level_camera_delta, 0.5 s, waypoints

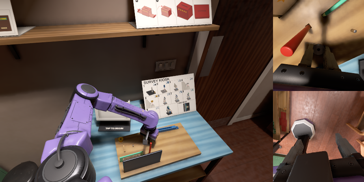R 481 361 -193, 0 100 0, 66 0 -76, 94. L 72 717 438, 0 100 0, -87 0 50, 31. Base. Head 49 37. Camera 753, 0 60 80, 100 0 0

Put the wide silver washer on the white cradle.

R500500500 L447430519499486500470 B500500500
